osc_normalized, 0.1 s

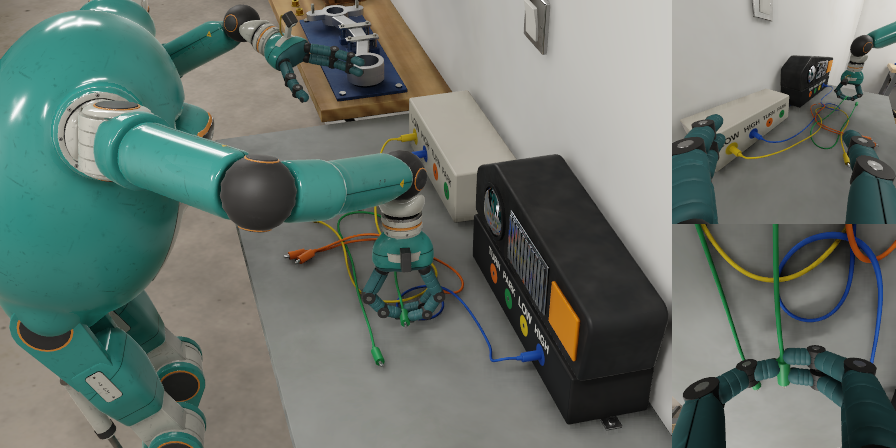R 462 -339 34, -1 -15 -99, 100 -4 0, 4, tips 0 -12 129, 12 7 130, -12 11 131. L 412 195 177, 64 -74 -22, -76 -65 -2, 126, tips 0 75 145, 12 -74 147, -12 -74 147. Base. Camera 249 -1658 1097, 7 83 -55, 99 -11 -4

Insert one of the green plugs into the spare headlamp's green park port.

[0.013, 0.003, 0.024, 0.000, 0.000, 0.119, 1.00, 0.000, 0.000, 0.000, 0.000, 0.000, 0.000, 0.000, 0.000, 0.000, 0.000, 0.000, 0.000, 0.000, 0.000, 0.000, -1.00, 0.000, 0.000, 0.000, 0.000, 0.000, 0.000, 0.000, 0.000, 0.000, 0.000, 0.000, 0.000]
